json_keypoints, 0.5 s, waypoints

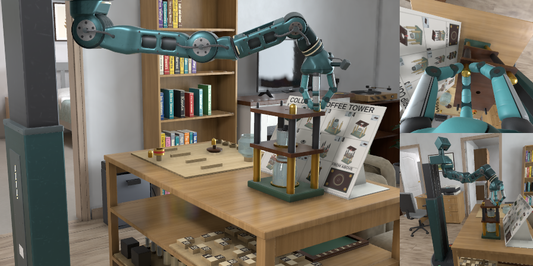R 584 -441 1097, 4 0 -100, -93 36 -4, 14, tips 0 -16 151, 13 8 152, -13 8 152. Base. Camera -503 -1444 1273, 55 82 -18, 83 -56 -1
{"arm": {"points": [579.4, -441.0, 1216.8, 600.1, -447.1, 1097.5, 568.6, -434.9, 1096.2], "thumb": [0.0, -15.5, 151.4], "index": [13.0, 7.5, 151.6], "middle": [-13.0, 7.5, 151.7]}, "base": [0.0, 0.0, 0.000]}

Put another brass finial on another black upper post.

{"arm": {"points": [579.4, -441.1, 1216.0, 605.4, -449.3, 1096.9, 563.1, -432.9, 1095.2], "thumb": [0.0, -23.5, 151.7], "index": [19.6, 11.5, 151.8], "middle": [-19.8, 11.5, 152.0]}}
